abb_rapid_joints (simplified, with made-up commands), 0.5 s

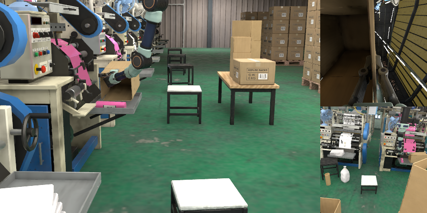R joints -39 11 58 -111 -64 27, 511 158 705, 93 -33 15, -13 6 99, 4. Torso joints 111. Base. Camera -2221 516 1017, 95 -23 -20, -24 -97 0
MoveAbsJ [-38.6,11.3,58.2,-110.9,-63.9,27.4], v10, fine, tool0;
g_MoveTo 3.5;
Set_torso [110.7];
Set_base [0.0,0.0,0.0];

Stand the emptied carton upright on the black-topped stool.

MoveAbsJ [-31.7,3.6,92.7,-78.1,-59.4,-11.6], v300, fine, tool0;
g_MoveTo 0.0;
Set_base [-0.1,-0.1,0.0];
